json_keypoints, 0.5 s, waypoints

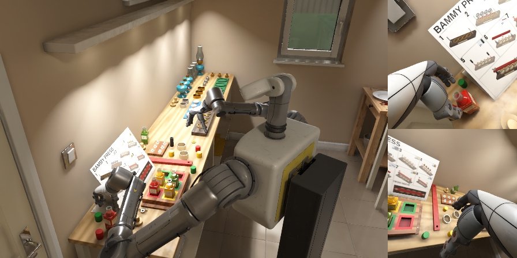R 625 -252 1149, 0 0 -100, 100 0 0, 104, tips 9 -10 133, 25 112 135, 7 113 135, -11 113 131. L 638 316 977, 1 0 -100, -96 -27 -1, 63, tips 12 -11 134, 26 -90 135, 7 -90 136, -11 -44 72. Base. Camera -333 807 1915, 60 -65 -48, -74 -68 0
{"right": {"points": [625.6, -252.0, 1269.1, 563.5, -252.0, 1149.3, 687.2, -252.1, 1149.0], "thumb": [8.8, -10.0, 133.1], "index": [24.9, 112.2, 134.9], "middle": [6.5, 112.7, 135.3], "ring": [-11.4, 113.1, 131.4]}, "left": {"points": [637.2, 316.5, 1097.4, 598.3, 304.7, 977.1, 677.8, 327.4, 977.6], "thumb": [12.1, -10.9, 134.0], "index": [26.0, -89.5, 135.4], "middle": [6.5, -90.1, 135.8], "ring": [-10.6, -43.6, 71.5]}, "base": [0.0, 0.0, 0.000]}

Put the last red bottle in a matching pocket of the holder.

{"right": {"points": [625.7, -251.9, 1269.1, 563.6, -251.8, 1149.2, 687.3, -251.8, 1149.0]}, "left": {"points": [639.6, 316.2, 1038.8, 607.3, 307.5, 919.0, 670.7, 325.6, 918.7], "thumb": [13.7, -19.0, 134.0], "index": [26.0, -79.8, 135.4], "middle": [6.5, -79.9, 135.1], "ring": [-10.6, -43.4, 70.8]}}
